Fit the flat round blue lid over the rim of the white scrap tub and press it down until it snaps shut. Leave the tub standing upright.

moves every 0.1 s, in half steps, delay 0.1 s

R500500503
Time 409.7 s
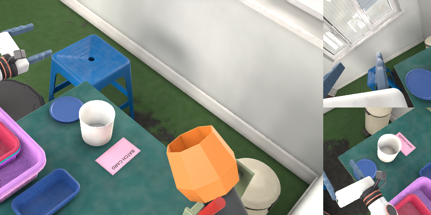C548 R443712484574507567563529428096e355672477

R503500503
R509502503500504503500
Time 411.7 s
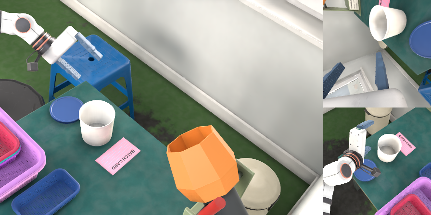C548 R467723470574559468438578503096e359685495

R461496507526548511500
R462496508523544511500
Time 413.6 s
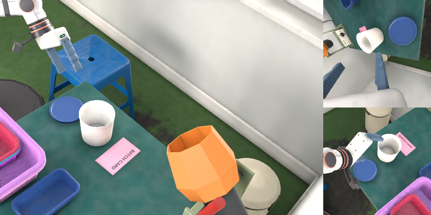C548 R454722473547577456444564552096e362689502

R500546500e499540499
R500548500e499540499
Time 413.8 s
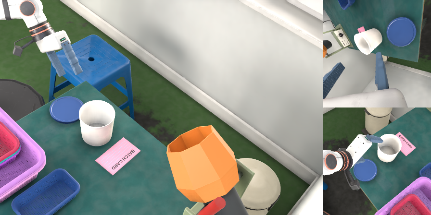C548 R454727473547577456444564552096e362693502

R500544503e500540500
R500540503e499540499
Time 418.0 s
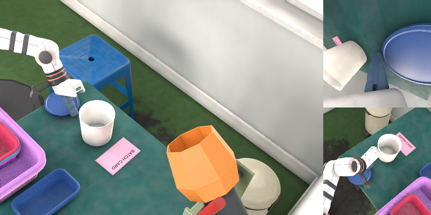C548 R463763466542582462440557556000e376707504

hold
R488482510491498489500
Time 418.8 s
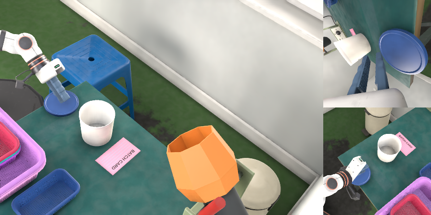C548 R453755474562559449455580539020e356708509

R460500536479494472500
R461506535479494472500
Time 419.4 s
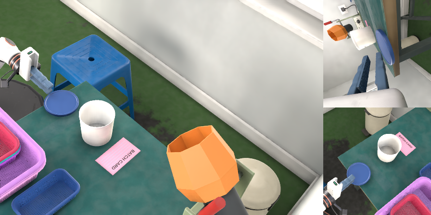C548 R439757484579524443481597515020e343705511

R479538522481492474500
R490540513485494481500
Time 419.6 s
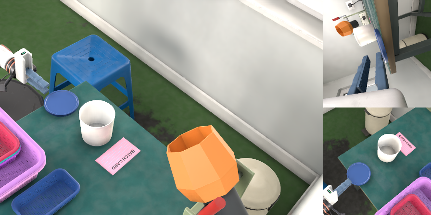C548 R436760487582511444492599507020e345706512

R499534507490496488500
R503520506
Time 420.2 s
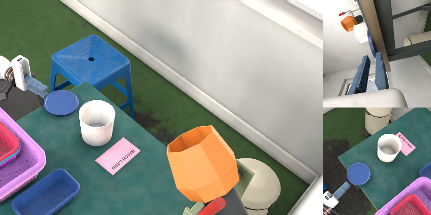C548 R435766488584500446500600500020e357709514

R517496491
R517496491
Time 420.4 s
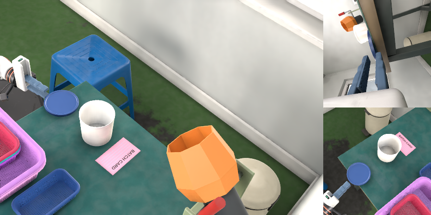C548 R436766487584500446500600500020e357709513

R511498494
hold
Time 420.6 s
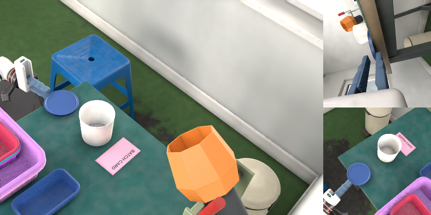C548 R438766486584500446500600500020e358709513

R501500501
hold
hold
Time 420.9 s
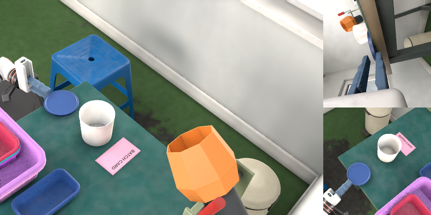C548 R438766486584500446500600500020e358709512

R501500501500500500480
hold
hold
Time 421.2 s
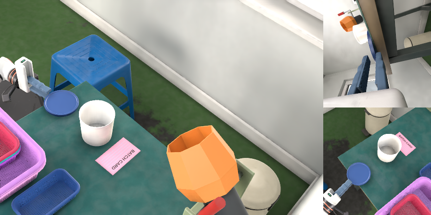C548 R439766486584500446500600500017e359709513

hold
R500488500
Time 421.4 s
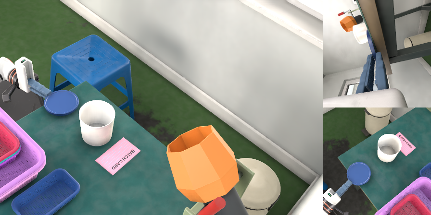C548 R439766486584500446500600500008e359709513

R500468500
R503444500500502500500
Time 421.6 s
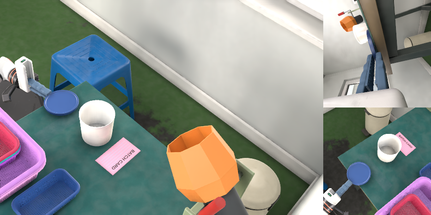C548 R439765486584500446500600500008e357709512

R507424496500502500500
R514416491501504501500
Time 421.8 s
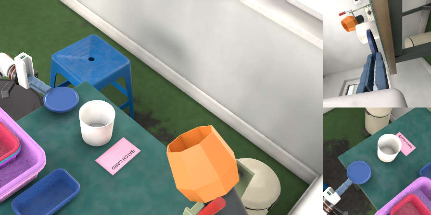C548 R439759486584501445499600501008e351707511

R521416484503506503500
R532420475504506504500
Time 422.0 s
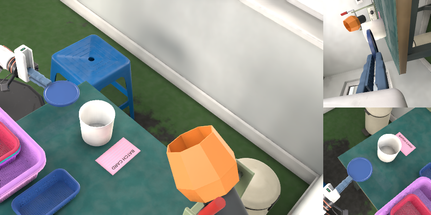C548 R440750485583503444498600502008e345705509

R542428468503508506500
R550440462504510507500
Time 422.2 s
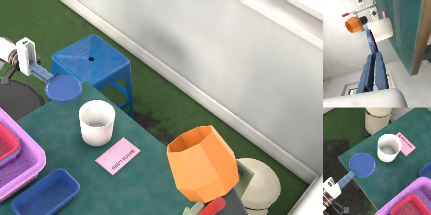C548 R444741482582506443495600504008e343703507

R557452455506512508500
R564468450506512508500
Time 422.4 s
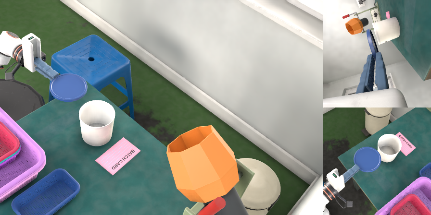C548 R449734477580510441492599507008e345703505

R569482447506512508500
R569494447506510508500
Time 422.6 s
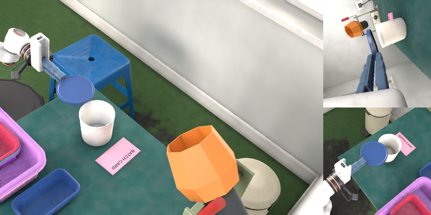C548 R456731471577514438489599510008e351705503

R565504449504508507500
R555508456502506504500
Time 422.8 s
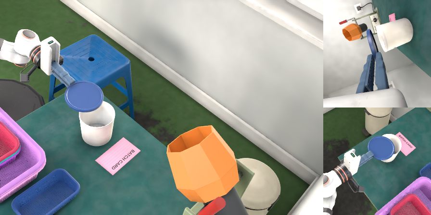C548 R464730465574518435487598513008e359706502

R542510468501504501500
R525510480
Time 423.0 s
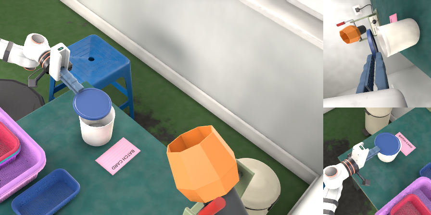C548 R470731460572520434485598514008e366706501

R510508493
R501506501
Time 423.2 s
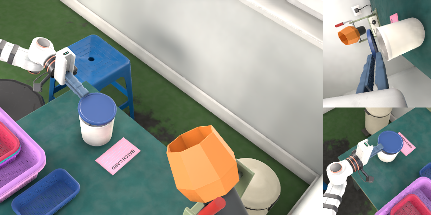C548 R474732458572521434485598514008e370706500

R499502501
hold
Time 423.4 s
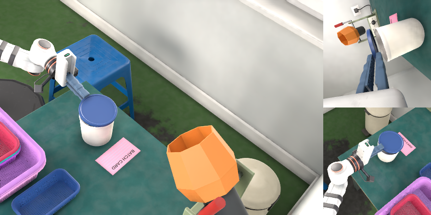C548 R474733457572521434485598515008e371706501

hold
hold
R501504501501500501500
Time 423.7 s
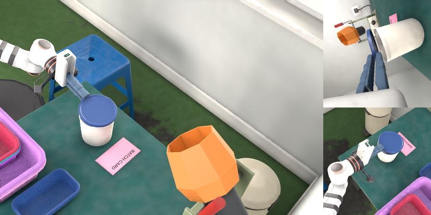C548 R474733457572521434485598515008e371706500

R503510503
R500510503
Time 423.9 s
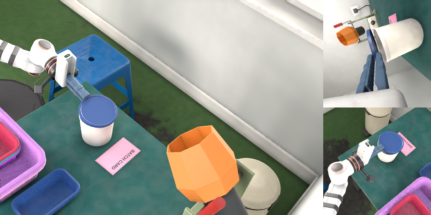C548 R474734457572522434485598515008e371706501

R497508503
R496504504
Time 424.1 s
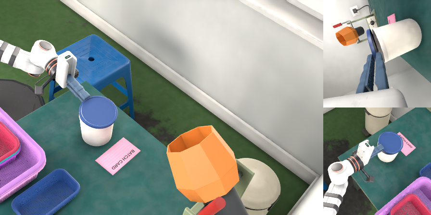C548 R474735457572522434485598515008e371706501

R494502506
R494504506496502496500
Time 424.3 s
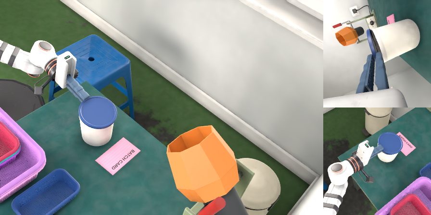C548 R474736458572522434485598515008e371706501

R496510504490502490500
R499516501490500488500
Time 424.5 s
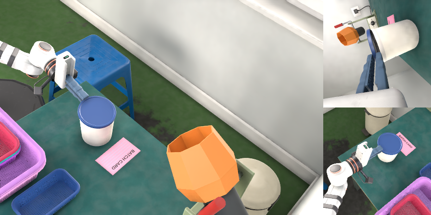C548 R473736458571518432487598513008e371706501

R500516503491498489500
R500508503494498494500
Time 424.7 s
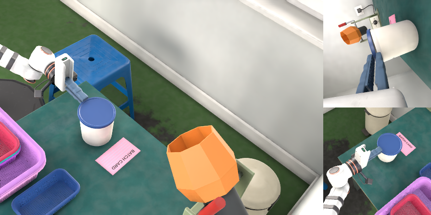C548 R473738458572512432492599509008e372706502

hold
hold
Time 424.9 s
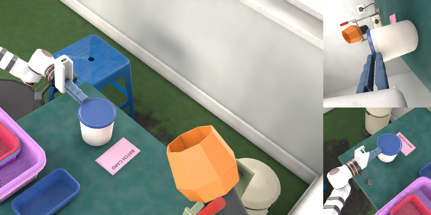C548 R473739458573509432494600507008e373706502

R499500501500500500514
R499500501499500499508
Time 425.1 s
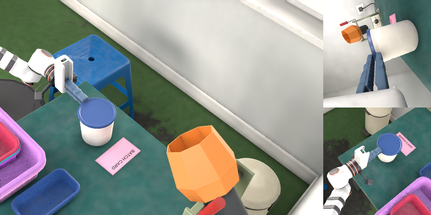C548 R473739458573510432493600507008e373706502

hold
hold
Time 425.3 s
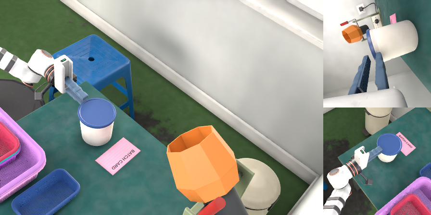C548 R473739458573509432494600506021e373706502

hold
R499504504
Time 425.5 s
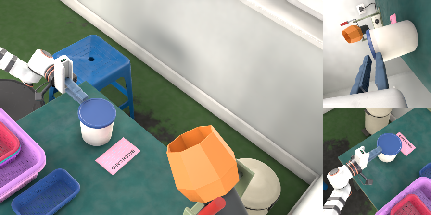C548 R473739458573509432494600506016e373706502

R497506506
R492502509
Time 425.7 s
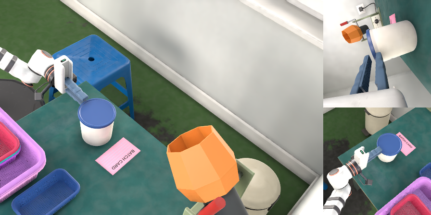C548 R473740459573509432494600506016e373706502

R488494510501500501500
R494472503509502511500
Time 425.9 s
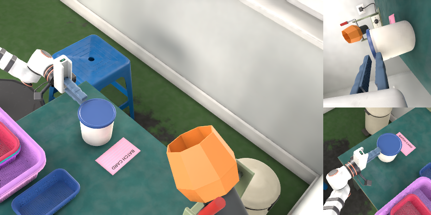C548 R472740460573509432494600507016e373706502

R506452494516502518483
R514458488520500522500
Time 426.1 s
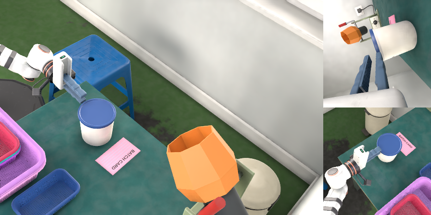C548 R471736459572516432488599512016e370706502

R518476484523500525500
R521488484523500525500
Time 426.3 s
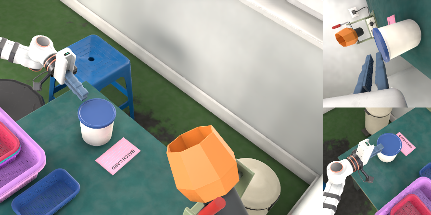C548 R473732457570529434480596520001e370706501

R524492484522500526500
R522498482523500528500
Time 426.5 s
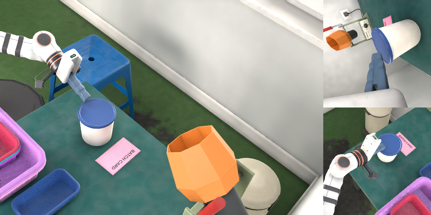C548 R476731455567541438471591529000e372706500

R524502481523500528500
R525504480523500528500
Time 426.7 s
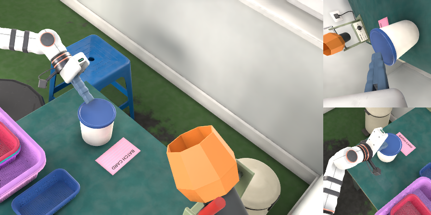C548 R478732453562554443461584537000e377704498

R526506478523500525500
R524508481519500521500
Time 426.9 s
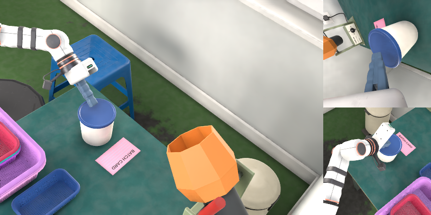C548 R481733450556565448453576544000e384702497

R518506484515500517500
hold
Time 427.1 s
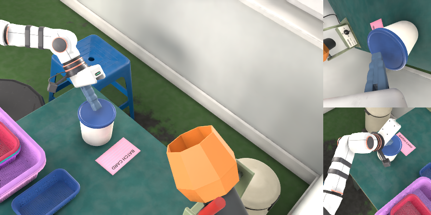C548 R484734448551572453447569549000e391699496

R500498500
R497498500500500500500
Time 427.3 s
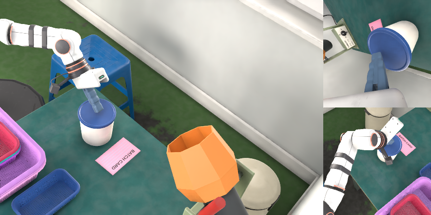C548 R485734447549574455445567550000e394697495

R499498501
R499498501
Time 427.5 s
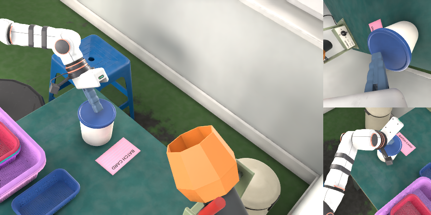C548 R485734447549574455445567551000e394697495

hold
R499504501
R499512504
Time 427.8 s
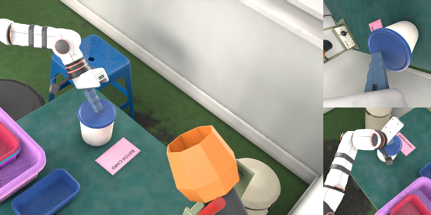C548 R485734447549574455445567551000e394697495

R499512504
R500510500
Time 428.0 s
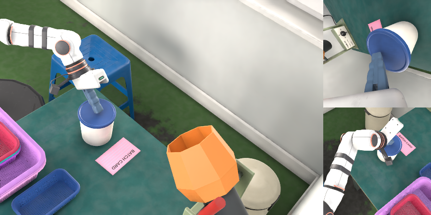C548 R485736448549575455445567551000e394697496

R500514500
R500518500
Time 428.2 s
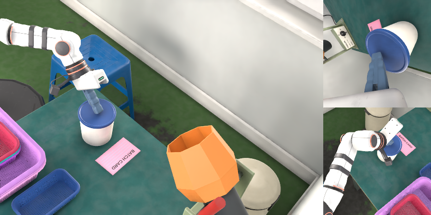C548 R485736448549574454446567550000e395697496

R501522499
R501524499501502501500
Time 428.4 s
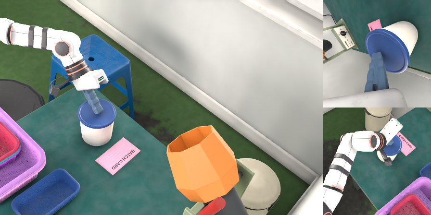C548 R485736448550573454446568550000e395697496

R501524499
hold
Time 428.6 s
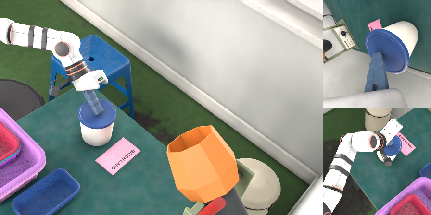C548 R485737447550573454447568550000e395697496

hold
R499502501
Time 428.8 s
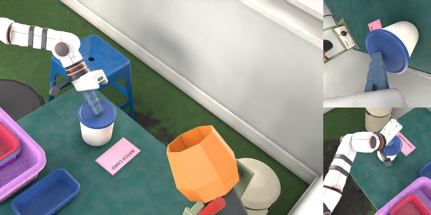C548 R485737447550573453447569550000e395697497

R494484506503500506540
R478470520503500503540
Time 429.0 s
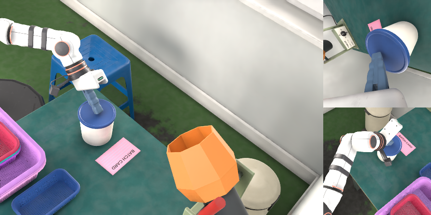C548 R485736448549574454446567550000e395698496

R457458542500500500540
R443466554500500500540
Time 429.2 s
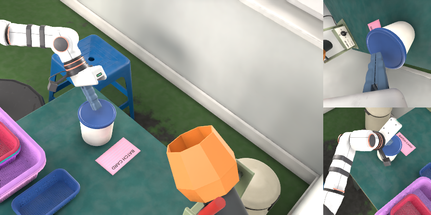C548 R482733450549574455446567551008e392698495

R441480554500500500540
R442490552500500500540
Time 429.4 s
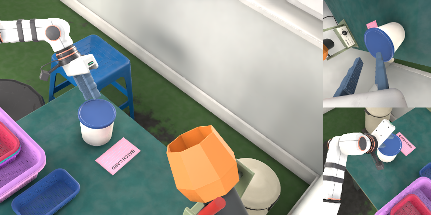C548 R475729457550574454446567551045e385700494

R445496552501500501540
R443498554
